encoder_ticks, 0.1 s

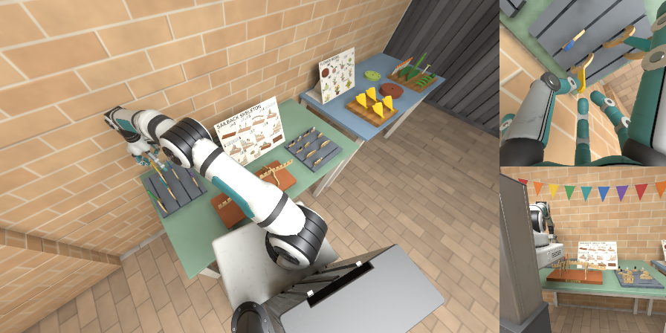R joints -32 62 49 0 69 -71, 675 381 211, -1 0 -100, -22 98 0, 23, tips 0 -20 146, 113 -37 129, 12 16 146, -11 16 147, -112 -36 129. Torso joints 759. Base. Camera 9 161 913, 51 -24 -83, -41 -91 0
1688,2755,2607,2050,2831,1240,23,0,-20,146,113,-37,129,12,16,146,-11,16,147,-112,-36,129,759,0,0,2048

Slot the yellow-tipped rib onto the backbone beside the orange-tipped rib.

1686,2774,2577,2051,2837,1242,23,0,-19,147,113,-37,129,12,16,146,-11,16,147,-113,-36,129,759,0,0,2048
